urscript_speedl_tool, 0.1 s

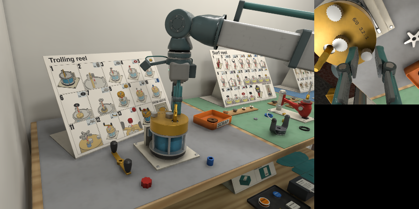R 62 204 585, 0 100 0, 0 0 100, 27. Base. Camera 336, 1 32 95, 100 -3 0

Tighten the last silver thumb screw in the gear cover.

speedl(in_tool([0.000, 0.000, 0.000, 0.00, 0.00, -2.07]), a=5)
rq_move(184)
set_base([0.000, 0.000, 0.00])
